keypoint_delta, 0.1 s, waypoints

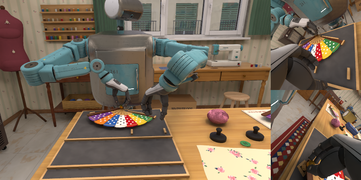R -77 329 798, 0 100 0, 99 0 -11, 13, tips 15 32 125, 24 60 125, 7 60 125. L 72 281 576, 0 100 -1, 72 -1 -69, 42, tips 15 -18 124, 21 -75 125, 4 -75 125. Base. Camera 385, 0 30 95, 100 1 0

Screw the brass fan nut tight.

R500501500495500487505500513t500497500i500504500m500503500 L501500499502500498496499505t500500500i500500500m500500500 B500500500
